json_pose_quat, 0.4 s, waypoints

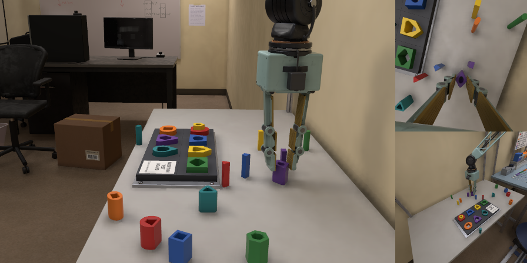R 860 29 57, 0 0 -100, 91 -42 0, 35. Base. Camera 246 -591 378, 51 81 -29, 85 -53 1
{"arm": {"position": [0.860, 0.029, 0.057], "rotation": [0.000, -0.841, -0.540, 0.000], "gripper": 0.035}, "base": [0.000, 0.000, 0.000]}

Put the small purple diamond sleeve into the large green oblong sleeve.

{"arm": {"position": [0.843, 0.043, 0.112], "rotation": [0.000, -0.846, -0.533, -0.001], "gripper": 0.025}}
